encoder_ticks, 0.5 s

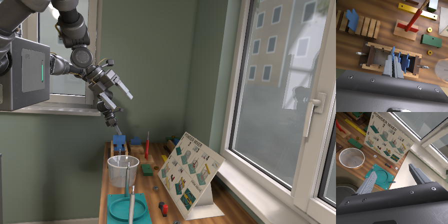R joints 132 24 -122 140 -59 -29 -37, 511 -157 463, 69 16 -70, 65 -58 50, 90. L joints 81 68 -117 117 -34 -40 -51, 479 431 169, 50 6 -86, 12 -99 0, 3. Torso joints 875. Base. Camera 564 -1027 580, 15 97 -16, 99 -14 10
3554,2323,662,3637,1378,1721,1621,90,2970,2826,714,3379,1658,1594,1467,3,875,0,0,2048

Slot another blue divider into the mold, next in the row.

3554,2323,662,3638,1378,1721,1622,90,2950,2821,712,3364,1689,1593,1447,0,875,0,0,2048
